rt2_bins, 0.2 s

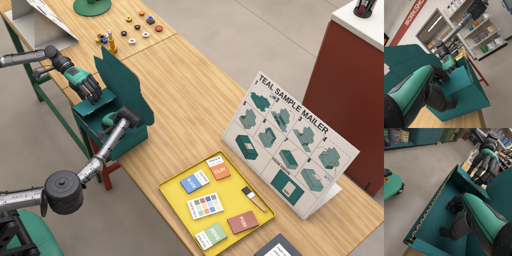R 597 -92 837, -1 1 -100, -9 100 1, 47, tips 15 15 124, 21 78 125, 4 78 125, -12 78 121, -27 80 109. L 593 62 903, 10 -55 -83, -15 82 -56, 54, tips 15 -15 124, 21 -83 125, 4 -85 125, -12 -81 121, -28 -83 110. Base. Camera 274 -984 2048, 38 48 -79, 79 -61 0

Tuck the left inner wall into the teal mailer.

0 128 128 128 128 128 128 128 128 128 128 128 128 128 128 128 128 128 128 128 128 128 128 129 127 117 154 136 118 143 128 131 128 128 126 128 128 128 128 128 128 128 128 128 128 128 128 128
